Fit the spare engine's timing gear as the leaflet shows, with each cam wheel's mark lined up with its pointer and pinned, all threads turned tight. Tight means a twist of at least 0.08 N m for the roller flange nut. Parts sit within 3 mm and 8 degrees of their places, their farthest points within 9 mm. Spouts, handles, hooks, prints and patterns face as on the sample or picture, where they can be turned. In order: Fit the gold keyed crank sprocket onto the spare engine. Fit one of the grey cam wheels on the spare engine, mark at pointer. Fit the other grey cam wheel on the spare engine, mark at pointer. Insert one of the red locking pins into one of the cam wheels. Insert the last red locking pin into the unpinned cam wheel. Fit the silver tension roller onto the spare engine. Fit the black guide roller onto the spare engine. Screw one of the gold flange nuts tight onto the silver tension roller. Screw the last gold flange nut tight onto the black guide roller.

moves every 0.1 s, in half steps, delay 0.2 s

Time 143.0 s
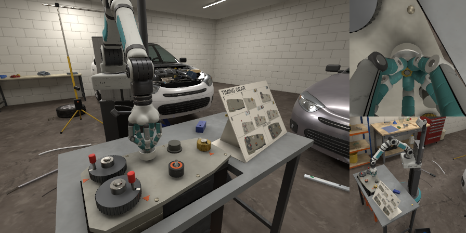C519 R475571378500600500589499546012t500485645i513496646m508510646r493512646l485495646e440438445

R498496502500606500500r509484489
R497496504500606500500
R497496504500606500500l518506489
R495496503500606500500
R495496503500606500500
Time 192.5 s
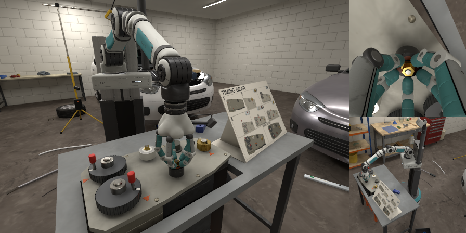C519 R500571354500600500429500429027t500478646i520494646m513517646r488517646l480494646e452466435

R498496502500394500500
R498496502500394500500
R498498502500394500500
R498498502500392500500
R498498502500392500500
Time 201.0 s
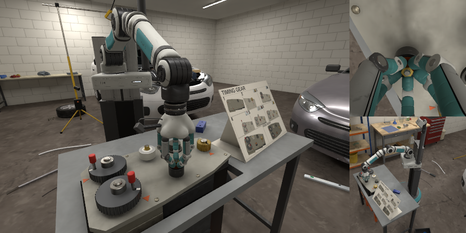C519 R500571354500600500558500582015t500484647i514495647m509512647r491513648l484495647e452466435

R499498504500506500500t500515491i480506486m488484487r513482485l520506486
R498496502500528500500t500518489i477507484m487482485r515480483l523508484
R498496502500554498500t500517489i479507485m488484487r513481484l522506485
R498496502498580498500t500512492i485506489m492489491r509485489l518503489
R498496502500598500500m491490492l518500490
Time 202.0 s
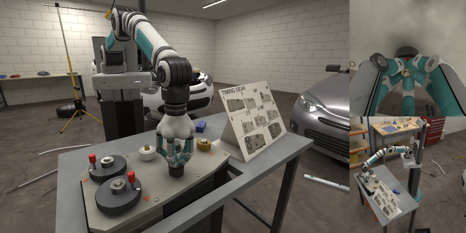C519 R500572354500600500599500489010t500486646i512495645m508509645r493511646l485497646e452466435

R495494503500606500500l525501484
R495494503500606500500
R495494503500606500500
R495494503500606500500
R495494503500606498500
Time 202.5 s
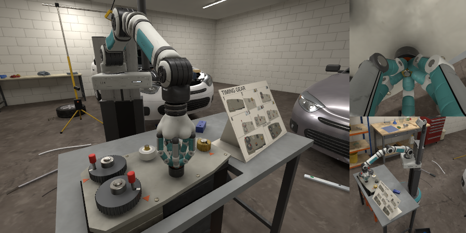C519 R500572354500600500546500411010t500486646i512496645m508510645r493511646l486496646e452466435

R495494503500604498500m486485487r510478483l525501484
R495494503500604500500
R495494505500606500500
R497494506500606500500
R497496506502606500500
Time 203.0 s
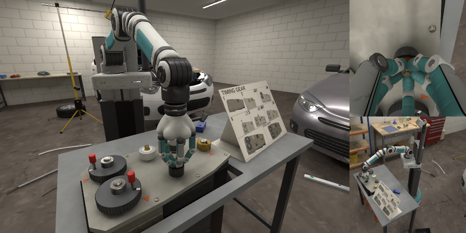C519 R500572354500600499443500418010t500486646i512496646m508510645r493511646l486495646e452466435

R497494506502606500500
R497494506500606500500
R497494506500602500500m486486488r509477484
R497494506500588500500
R497494504500576500500
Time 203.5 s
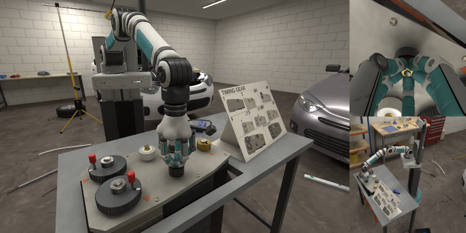C519 R500572354500600500400500492010t500486646i512495646m509509645r494511646l486495646e452466434

R497494504500570500500t500517489i479511484m484488488r507477484l525501483
R497494506500570500500r506475484l522507485
R499496504500570500500
R499496504500562500500i481515485m482490488r504473483
R497496506500538500500i482516485m480491488r502471483l523504484
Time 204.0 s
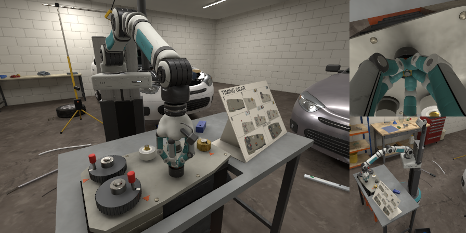C519 R500572354500600500419500558010t500487645i510492645m511507645r497513645l488493645e452466434

Rt500511493i487508491m488493492r501480489l516502490
R497496506t500503498i497503498m496499498r500495498l504499498
Rt500499500i501500500m500501500r499500500l500499500
Rm499502500l499499500
Ri500501499m499502500r498500500l499499500
Rt500500499i500501499m499502500r498500500
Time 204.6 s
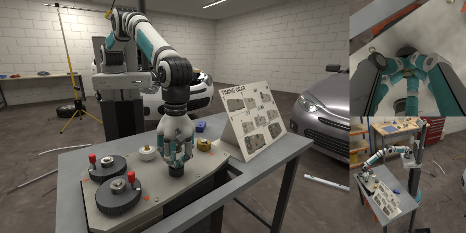C519 R500572354500600500434500575016t500484646i512490646m514507645r498516646l486495646e452466435

Rt500498499i502500499m500504500r496503500l497498500
Rt500495499i508501499m502509500r491505500l494498500
Rt500495501i510501500m502511501r491504501l494498501
Rt500496501i508502501m500508501r493502501
Ri504502501r496500501l497500501
Ri501501501
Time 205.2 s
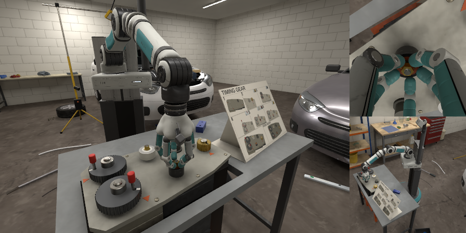C519 R500572355500600500434500575027t500479646i520491645m515516646r490519646l480493646e452466435

Rt500499500
Rr499500500
hold
R498492502
R498480502
R497464504498496498500
R501440508496484497500
R504426513492470497500t500497500i503500500m501503500r498502500l497499500
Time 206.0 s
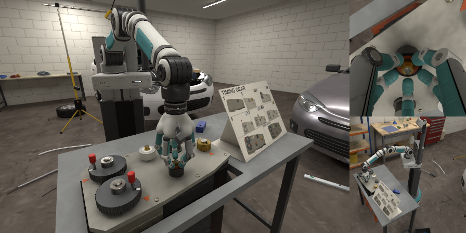C519 R500570354500600500434500575030t500477646i522492646m514518646r487519646l479493646e452466435

R509430520489452496500t500493500i506498500m503506500r496505500l493498500
R510444524487438496500t500490500i509497500m505508500r494508500l490497500
R511452526485432495500t500489500i510497500m507509500r493509500l489496500
R511456526482432497500t500491500i509497500m506508500r494508500l491497500
R511456526480432498500l494498500
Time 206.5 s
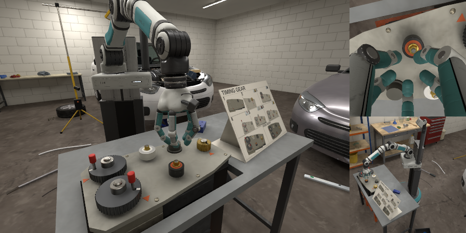C519 R502554358504600493413507548041t500471646i527491646m516523646r484523646l473492646e450450442

R509456526480432500500
R509458526479434502500
R510462524481442503500
R507472518485458503500
R502482511489474502500
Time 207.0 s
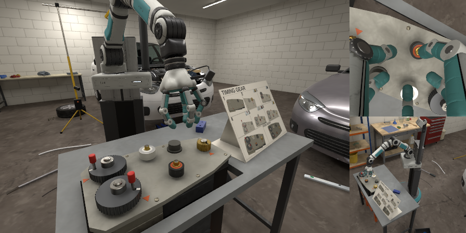C519 R506542365515597479403510479060t500462646i536488646m522531646r478531646l464488646e446433454

hold
R498496502500498500500
R498498502
hold
hold
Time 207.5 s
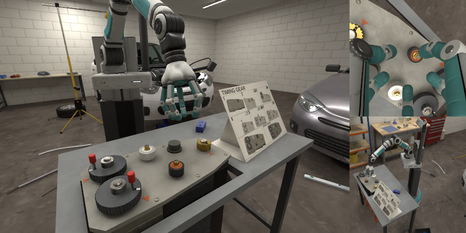C519 R508539366517596476407507463060t500462646i536488646m522531646r478531646l464488646e445431456

hold
hold
hold
hold
hold
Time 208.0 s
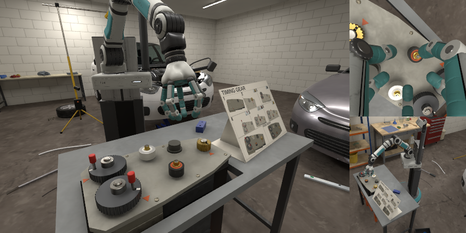C519 R507539367517596476407507463060t500462646i536488646m522531646r478531646l464488646e445431456

hold
hold
hold
hold
hold
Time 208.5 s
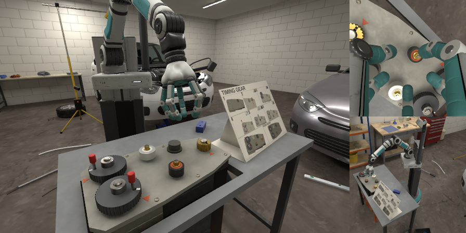C519 R507539367517596476407507463060t500462646i536488646m522531646r478531646l464488646e445431456

done
